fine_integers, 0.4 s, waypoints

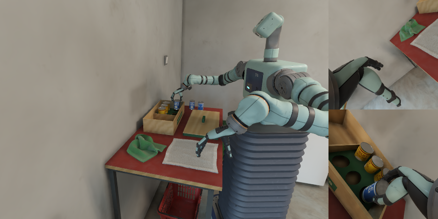R 458 -436 109, 1 0 -100, 99 -12 1, 39, tips 11 13 104, 18 65 105, 4 66 105. L 406 471 212, 0 0 -100, -98 20 0, 81, tips 13 10 103, 18 -89 104, 3 -90 105. Base. Camera 577 1002 564, -1 -94 -34, -100 1 0
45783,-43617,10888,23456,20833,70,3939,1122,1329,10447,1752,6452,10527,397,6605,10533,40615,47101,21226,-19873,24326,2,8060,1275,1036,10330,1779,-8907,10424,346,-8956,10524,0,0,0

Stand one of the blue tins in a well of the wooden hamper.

45977,-43225,10404,23452,20828,67,2484,1327,4141,9656,1712,4686,10120,465,5492,10231,40605,47107,21231,-19868,24319,-14,8060,1275,1036,10330,1779,-8907,10424,345,-8956,10524,-2,6,2
